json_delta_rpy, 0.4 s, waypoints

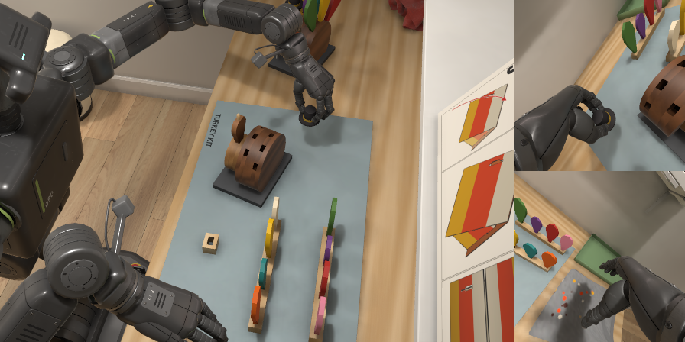R 464 -301 291, 0 0 -100, 100 0 0, 96, tips 15 -12 123, 21 106 124, 4 106 125, -13 107 122, -28 104 102. L 581 335 127, 0 0 -100, -87 49 0, 24, tips 15 -27 124, 21 -66 125, 4 -67 125, -10 -40 66, -21 -39 60. Base. Camera 634 -600 1073, -12 61 -78, 98 19 0

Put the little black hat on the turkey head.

{"right": {"position": {"x": 0.4, "y": 0.1, "z": -0.2}}, "left": {"position": {"x": -113.2, "y": -78.3, "z": 100.1}, "rotation": {"roll": -0.1, "pitch": 0.3, "yaw": -0.1}, "grip": 0.10, "thumb": {"thumb_x": 0.8, "thumb_y": -7.9, "thumb_z": -1.6}, "index": {"index_x": -0.5, "index_y": 6.5, "index_z": -2.3}, "middle": {"middle_x": 0.0, "middle_y": 0.5, "middle_z": -0.1}, "ring": {"ring_x": -0.1, "ring_y": -0.7, "ring_z": -0.8}, "little": {"little_x": 0.3, "little_y": 0.0, "little_z": 0.0}}, "base": {"forward": 0.1, "left": 0.0, "turn_left": 0.0}}
